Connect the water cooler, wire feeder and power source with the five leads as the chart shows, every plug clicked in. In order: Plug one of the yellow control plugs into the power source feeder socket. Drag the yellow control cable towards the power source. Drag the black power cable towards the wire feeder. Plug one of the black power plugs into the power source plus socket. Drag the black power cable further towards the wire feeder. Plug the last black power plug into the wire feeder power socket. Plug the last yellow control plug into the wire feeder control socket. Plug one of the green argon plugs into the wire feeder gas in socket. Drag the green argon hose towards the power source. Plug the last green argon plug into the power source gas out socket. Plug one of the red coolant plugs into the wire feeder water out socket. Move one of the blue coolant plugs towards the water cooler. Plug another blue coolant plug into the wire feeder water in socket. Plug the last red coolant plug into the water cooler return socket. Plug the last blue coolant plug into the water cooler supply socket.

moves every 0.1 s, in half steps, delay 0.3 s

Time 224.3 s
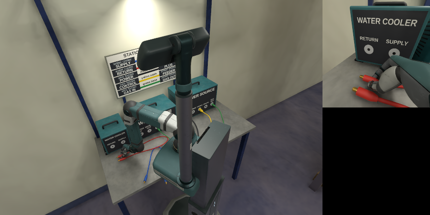C537 R395778472442579480463496593004t519532624i516558626m507543569e442651455

R518448505500502500500t498517494i503484494m500500497
R518450505500502500500m500500497
R510468503500502500500t499517495m500501498
R504488500t500516495
R500498500
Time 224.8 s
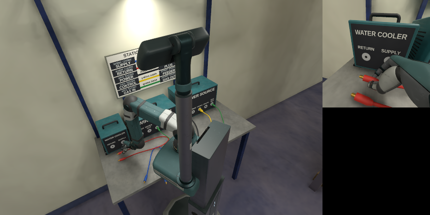C537 R398766473442579481464496593004t517532624i516559626m507544564e445640455

hold
hold
hold
R520472513490512502500
R540446523479524501500
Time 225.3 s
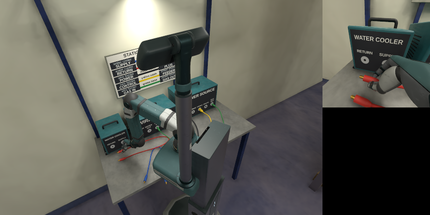C537 R398765473442579481465496593005t517532624i516559626m507544563e445638455

R553442527477530502500t501519494i502481493
R554454525476530503500t502522492i503478491
R554470525477530502500t502521493i504479492m500501499
R555482524477530502500t502522492i504478491
R558492523479532503500t501516495i503483494
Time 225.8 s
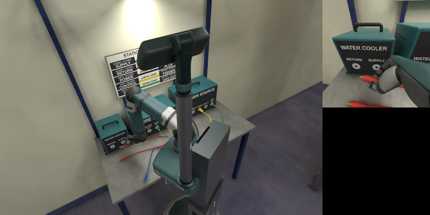C537 R408754478437575481483511598005t517532624i515559626m507545563e452626457

R558498523479532503500
R558504523480532503500
R558506523480532503500
R559506521480532503500
R558506523480534503500
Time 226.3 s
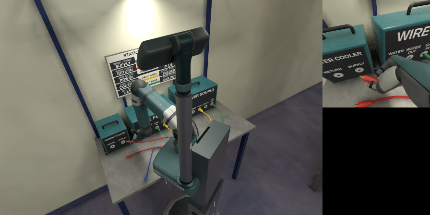C537 R422752484430570485510530595005t518532624i516560626m507545562e460621462

R559506521482534504500
R556506522482534504500
R557506520482534504500
R557506520483534503500
R557504520485534503500
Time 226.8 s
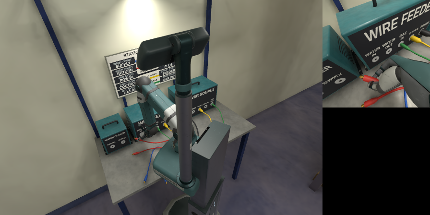C537 R436753489424565495535547581005t518532624i516560626m507545562e466620468

R554504521485534503500
R554506521485534503500
R553506520485534503500
R552506522484536505500
R546508524484536505500
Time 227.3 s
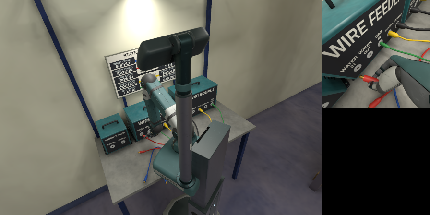C537 R449755495422562509554559560005t518532624i516560626m507545562e474619473

R535516529484534505500
R520524535485530503500
R504528540487526504500
R492528538487520503500t502520493i504480492
R492518525492512503500t502523491i504476490m500500501
